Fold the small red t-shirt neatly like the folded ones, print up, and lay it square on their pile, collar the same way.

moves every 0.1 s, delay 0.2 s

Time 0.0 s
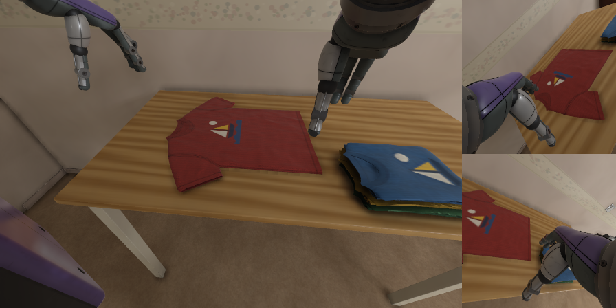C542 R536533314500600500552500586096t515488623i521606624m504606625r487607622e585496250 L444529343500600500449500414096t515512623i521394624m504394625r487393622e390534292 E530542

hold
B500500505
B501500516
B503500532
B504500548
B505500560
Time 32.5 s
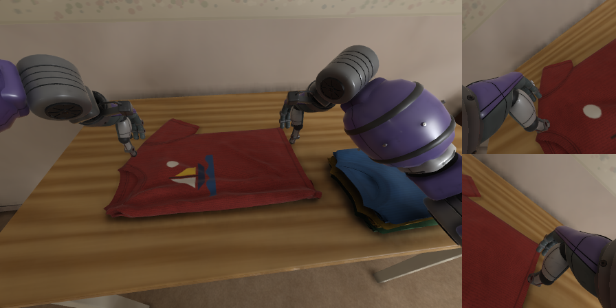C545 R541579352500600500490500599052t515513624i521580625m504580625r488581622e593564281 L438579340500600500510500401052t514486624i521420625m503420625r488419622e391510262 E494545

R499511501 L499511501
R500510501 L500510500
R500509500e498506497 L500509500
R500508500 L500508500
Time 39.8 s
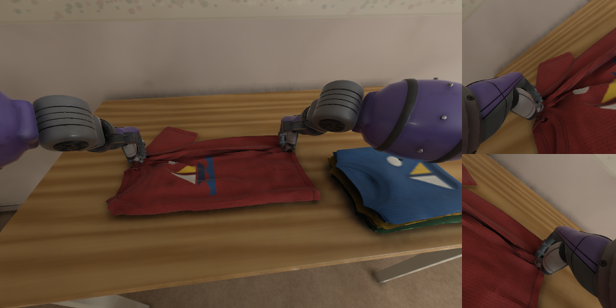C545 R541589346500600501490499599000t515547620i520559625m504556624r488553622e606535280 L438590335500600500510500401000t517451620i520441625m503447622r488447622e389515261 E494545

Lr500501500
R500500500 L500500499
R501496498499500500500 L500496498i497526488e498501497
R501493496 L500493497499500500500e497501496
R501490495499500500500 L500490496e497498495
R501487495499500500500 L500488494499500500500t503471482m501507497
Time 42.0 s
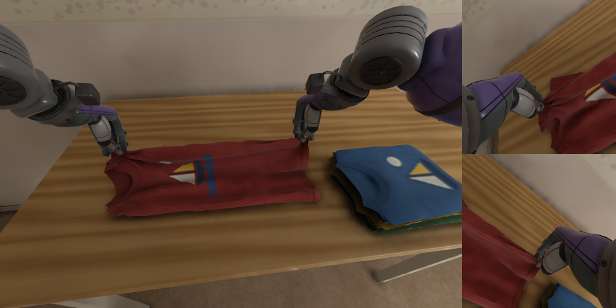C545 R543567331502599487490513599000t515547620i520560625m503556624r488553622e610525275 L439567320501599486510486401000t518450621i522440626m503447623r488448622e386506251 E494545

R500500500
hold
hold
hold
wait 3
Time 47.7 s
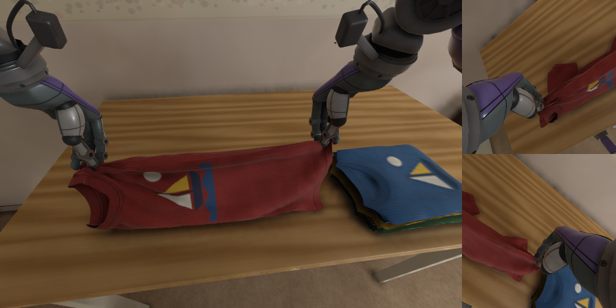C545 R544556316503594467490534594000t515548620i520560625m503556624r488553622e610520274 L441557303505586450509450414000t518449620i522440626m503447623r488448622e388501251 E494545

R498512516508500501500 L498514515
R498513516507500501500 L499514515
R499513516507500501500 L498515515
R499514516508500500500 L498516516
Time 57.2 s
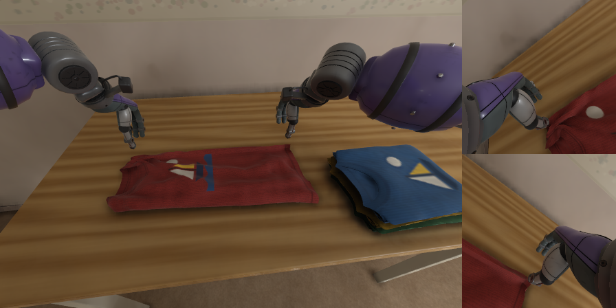C545 R540577357500600503490497599053t514513625i521581625m504581625r487581622e602530284 L437577344502599483510483402044t515483625i521423626m504423625r488423622e396508268 E494545

R499486498499499499500t500498500i500501500m500501500r500501500 L501486498505502500500t501501500i500499500m500499500r500499500
R498486497499496500500t500493500i500507500m500507500r500506499 L502486496505504500500t501507500i500494500m500493500r500493500
R499487496499494500500t500497500i500502500m500502500r500502499 L504487493504505500500t500502500i500499500m500498500r500499500
R498487493500493500500t500492500i500507500m500507500r500507500 L505487490503506500500t500507500i500493500m500493500r500493500
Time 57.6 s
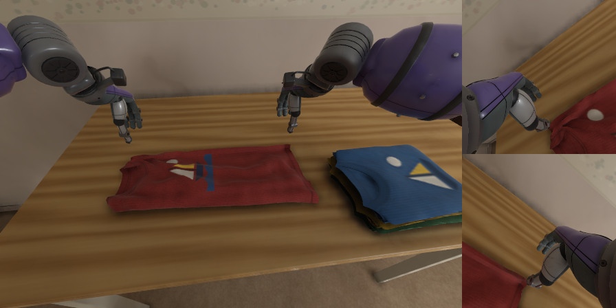C545 R540570356500600500488500599063t515508625i521586625m504586625r487586622e602527284 L437570344501600492508492401053t515487625i521419626m504419626r488419622e394506263 E494545

R497488491500494500500t500497500i500502500m500502500r500503500 L505489488503506500500t500502500i500498500m500499500r500498500
R497489491500494500500t500493500i500507500m500507500r500507500 L505491487503506500500t500507500i500493500m500493500r500493500
R497491491500494500500t500497500i500503500m500503500r500503500 L505492487502505500500t500503500i500497500m500497500r500497500
R498493492500495500500t500492500i500508500m500508500r500508500 L505494488502504500500t500508500i500492500m500492500r500492500
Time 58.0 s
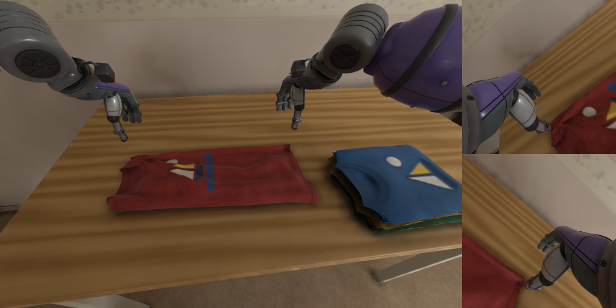C545 R539566354500600500480500598074t515502625i521591626m504591625r487592622e603526283 L439565340500600497501497400063t515492625i521414626m504414626r487413622e391505259 E494545

R498495493500497500500m500506500 L505495490502504500500t500510500i499491500m500491500r500491500
R498497496500498500500
R499499499
L500500500i500499500
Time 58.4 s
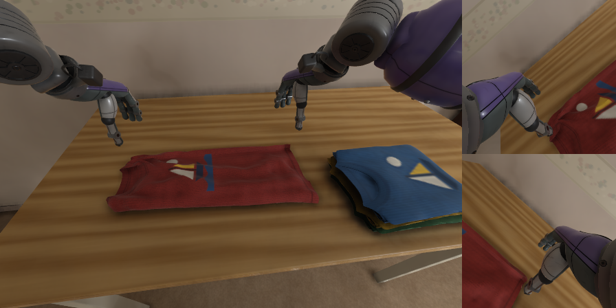C545 R538562350500600501473500596090t515494625i521599626m504598626r487599622e604525282 L441562335500600500494500400079t515500625i521406626m504406626r487405622e389505255 E494545

hold
hold
hold
R500500500 B495500500
B484500500
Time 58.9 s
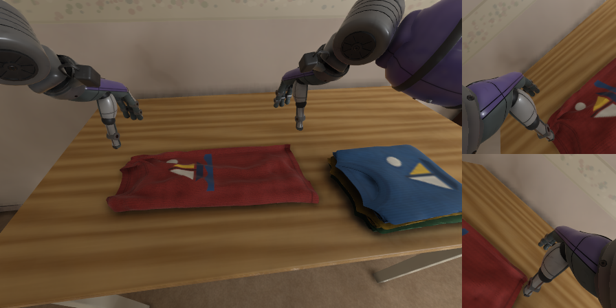C545 R538562350500600500472500596092t515493625i521600626m504600625r487601622e605525282 L441562335500600500493500400088t515505625i521402626m504402626r487401622e389505255 E494545

B468500500
B455500500
B449500500
B451500500
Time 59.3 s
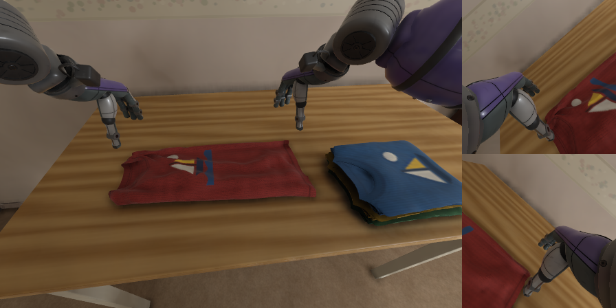C545 R538562350500600500472500596092t515493625i521600626m504600625r487601622e605524281 L441562335500600500493500400088t515505625i521402626m504402626r487401622e389504254 E494545

B460500500
B473500500
hold
hold
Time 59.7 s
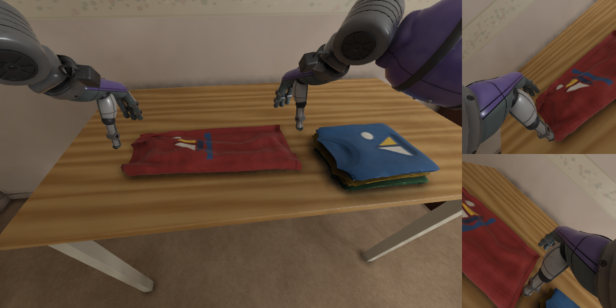C545 R538562350500600501472499596092t515493625i521600626m504600625r487601622e605525282 L441562335500600501493501400088t515505625i521402626m504402626r487401622e388505256 E494545

hold
hold
hold
hold
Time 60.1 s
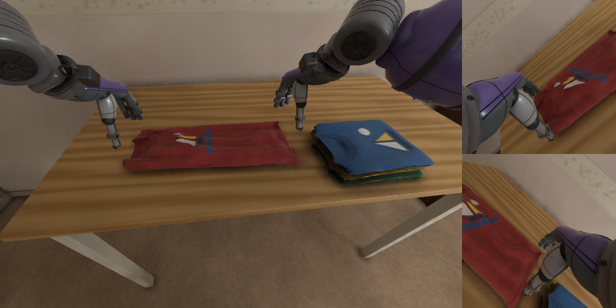C545 R538562350500600500472500596092t515493625i521600626m504600625r487601622e605525281 L441562335500600500493500400088t515505625i521402626m504402626r487401622e389504254 E494545

hold
hold
hold
R501503497500501500500t500502500i500498500m500498500r500498500 L500503499500499500500t500498500i500502500m500502500r500502500
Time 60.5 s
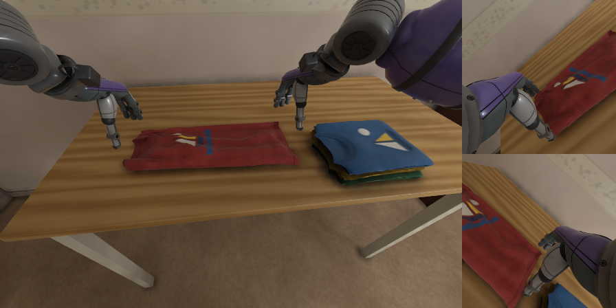C545 R538562350500600500472500596092t515493625i521600626m504600625r487601622e605525282 L441562335500600500493500400088t515505625i521402626m504402626r487401622e389505255 E494545

R501506495501502500500t500506501i499496501r500496500 L500506498501498500500t500496501m500501500r500504500
R502508494501502500500t500501500i500499500r500498500 L499508497501498500500t500481502i500510502m500505500
R502507493501502500500t500503500i500496500m500495500r500495500 L499508498501498500500t500498500i500503500r500503500
R501507493501502500500t500502499i500498499 L500508498501498500500t500502498i500502499r500503500
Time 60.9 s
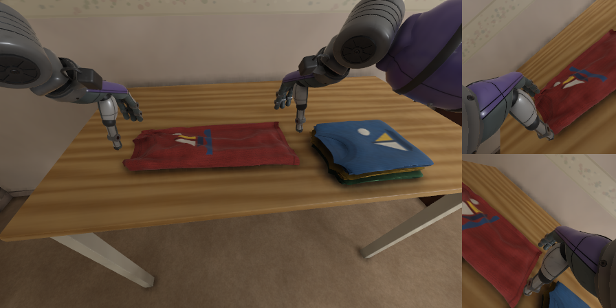C545 R538564349500600501474499597086t515497625i521598626m504599625r487598622e606526281 L441564334500600501495501400084t515502625i521404626m504403626r487404622e388505255 E494545

R501508494500502501500i500497500m500495500r500495500 L500507498501498500500t500507498m500504500r500504500
R502508494500502501500t500502500i500497500m500496500r500497500 L499507498500498500500t500501499i500502499
R502507494501502500500t500504500i500495500m500495500r500496500 L499507498500498500500t500496500i500505500m500505500r500504500
R502507494501502500500t500505500i500496500 L500507497501498500500i500504500
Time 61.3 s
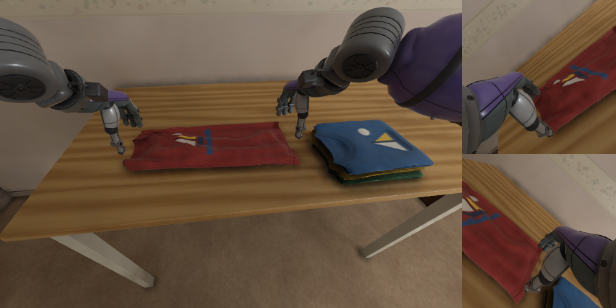C545 R539567346499600502477498597080t515499624i521594626m504593625r487593622e608527279 L441567334500600502498502400077t515500625i521408625m504408626r487408622e388506255 E494545

R502508494501502500500i500496500m500495500r500495500 L500508497501498500500t500496500i500504500m500504500r500504500
R502508493500502500500t500504500i500496500m500497500 L500508498501498500500t500496500i500503500
R501507493500502500500t500504500i500498500r500495500 L499507498501498500500t500496500i500504500m500504500r500504500
R501507494501503500500t501519499i500490500m500495499r500497500 L499507497501498500500t500496500
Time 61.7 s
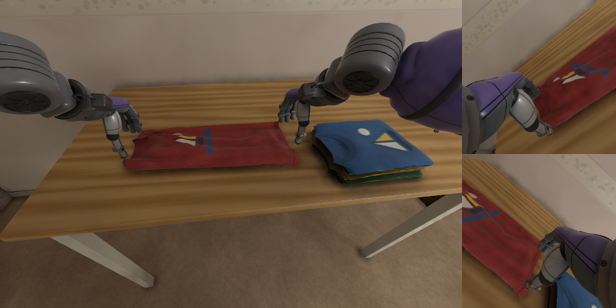C545 R539570344499600504480496598071t515504625i521590626m504589625r487590622e609528277 L441570333500600503500503400069t515496625i521412625m504412626r488412622e387507255 E494545

R501507494t500503500i500497500m500495500r500496500 L500508497501498500500t500496500i500504500m500504500r500504500
R502508494501502500500t500502500i500496500 L500508498501498500500t500496500
R502508494501502501500t500502500i500498500m500497500r500496500 L500507498501498500500t500496500i500504500m500504500r500504500
R502507494500502500500t500501500i500498500m500498500r500498500 L499507498500498500500t500496500
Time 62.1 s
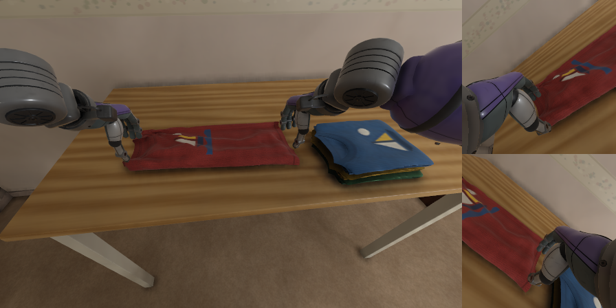C545 R540573341500600505483495598052t516516624i521582626m504584625r488585622e610529276 L440573332500600505503505400060t515492625i521416625m504416626r488416622e387509255 E494545

R501507493500502500500t500505500i500497500m500498500r500495500 L499508498500498500500t500496500i500504500m500504500r500504500
R501507494501502500500t501516497i500490498m500494499 L499508498501497500500t500496500
R502508494501502500500t500503500i500495500m500496500r500496500 L500507497t500494499i500504500m500503499r500504500
R502508493501502500500t500502500i500498500m500498500r500497500 L500507498501498500500t501481497i500511499m500506499
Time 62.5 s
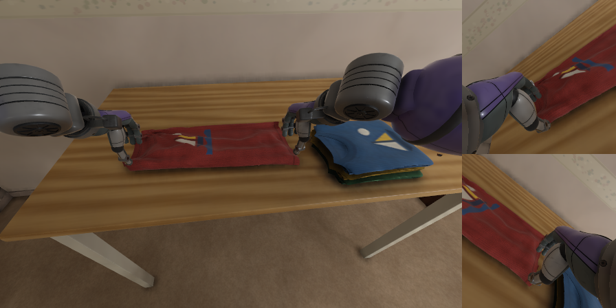C545 R540576338499600505486495599051t515515625i521581626m504581625r488581622e611531275 L440576331500600505506506400052t515487625i521420625m504420626r488420622e387510255 E494545

R502507494500502500500t499494501i500501501m500499501 L500507498501498500500t500497500i500502500m500502500
R501504496 Lt501490498i500506499m500504499
R500502499500501500500 Lt499508501i500496500m500499500
R500500500m500499500 L500500500
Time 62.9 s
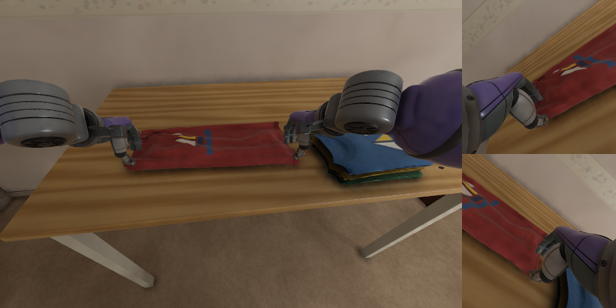C545 R541579335500600507489493599041t515520624i521575626m504577625r488576622e612532273 L440579330499600507510507401034t515476624i521428625m504425625r488423622e387511255 E494545

hold
R500500500
R500502500 L500502500
R500504500 L500504500
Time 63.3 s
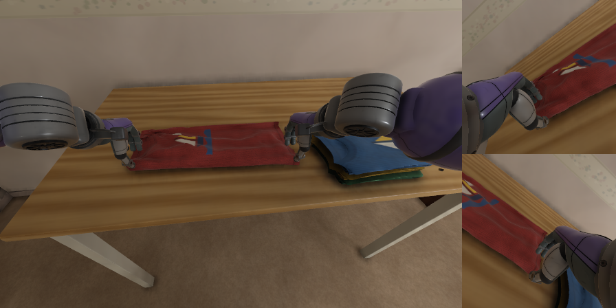C545 R541579335500600507490493599042t515518624i521575626m504576626r488576622e612532273 L440579330499600507510507401042t515481624i521425625m504425625r488423622e387511255 E494545

R500506500 L500506500
R499507500 L500507500
R499507500 L500507500
R500507500 L500508499
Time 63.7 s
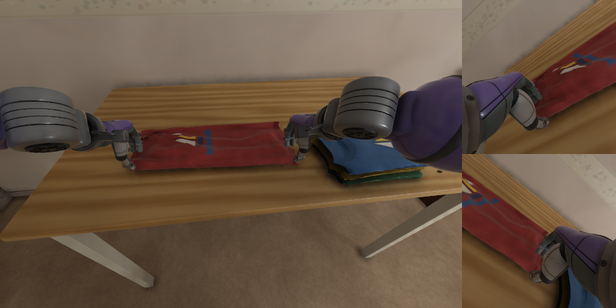C545 R541581335500600507490493599042t515518624i521575626m504576626r488576622e612533273 L440581330499600507510507401042t515482624i521425625m504425625r488423622e387512256 E494545

R500508500 L500509499
R499509500 L500509499
R499509500 L500509500
R500508500 L500508500
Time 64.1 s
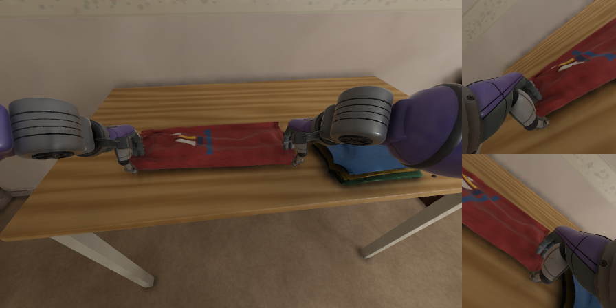C545 R541585335500600507490493599042t515518624i521575626m504576626r488576622e612535273 L440585330499600507510507401042t515482624i521425625m504425625r488423622e387514257 E494545

R500508500 L500507500
R500507500 L500507500
R500506500 L500506500
R500505500 L500505499
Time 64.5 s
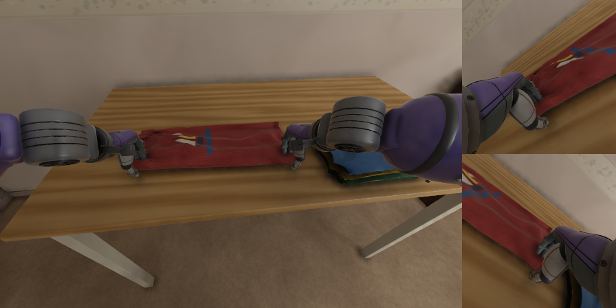C545 R541588335500600507490493599042t515518624i521575626m504576626r488576622e612536273 L440588330499600507510507401042t515482624i521425625m504425625r488423622e387515257 E494545

hold
hold
hold
Rt500502500i500498500m500498500r500498500 Lt501498500i500502500m500502500r500503500
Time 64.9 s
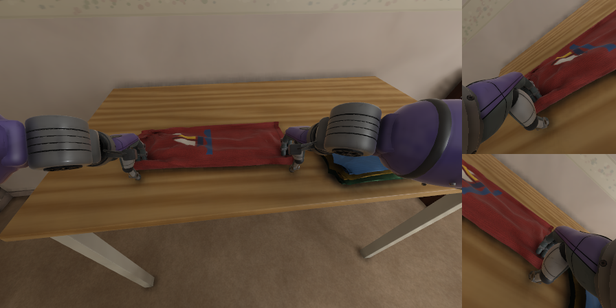C545 R541590335500600507490493599042t515518624i521575626m504575625r488576622e611536273 L440590329499600507510507401042t515482624i521425625m504425625r488423622e387516258 E494545

Rt500504500i500497500r500493500 Lt501496500i500501500m500501500r500506500
Rt501510499i500494499m500497499 Lt501489499i500505500m500502500
Rt500501500i500499500m500499500r499500500 Lt501483497i500508499m500504499
Rt499500500i500499500m500498500r500501500 Lt501484497i500509499m500505499r500502500
Rt499497500 L500501500t501486496i500509498m500506499r500504500
Rt500501500i500498500m500498500r500498500 Lt499509502i500498501m500500501r500501500
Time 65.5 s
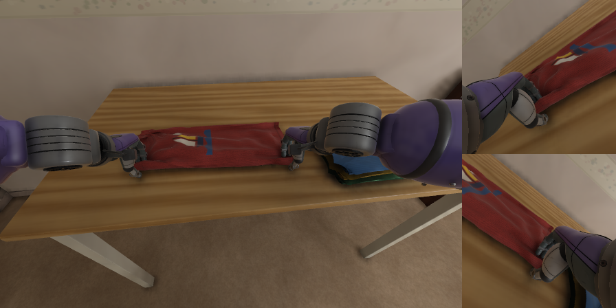C545 R541590335500600507490493599032t516525624i521571625m504573625r487570622e611536273 L440590329499600507510507401029t516472623i521429625m504427625r488429622e387516258 E494545

Rt500502500m500499500r500495500 Lt499509503i500497501r500504500
Rt501510498i500494498m500498499r500495500 Lt499505502i500499501m500499501
Rt500501500i500498500m500499500r500498500 Lt500506502i500498501r500498500
Rt501508499i500494499m500497500r500497500 Lt500503501i500500501m500502501r500499500
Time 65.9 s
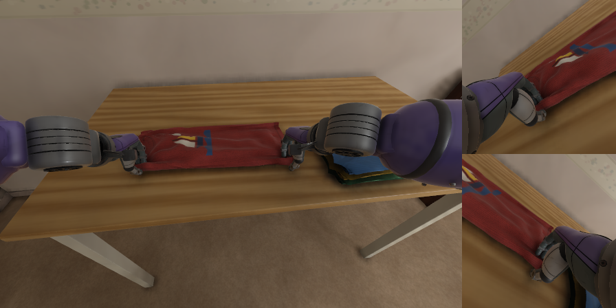C545 R541590335500600507490493599033t515523624i521571625m504572625r487570622e611536273 L440590329499600507510507401023t515470623i521433625m504430625r488432622e387516258 E494545

Rt499497501i500501501m500499501r500501500 Lm500502501
Rt500501500i500499500r500498500 Lm500502500
Rt501510497i500493498m500497499r500497500 Li501500500m500502500
Rt500500501i500498500m500496500r500499500 Lt500499500i501502500m500503500r500502500
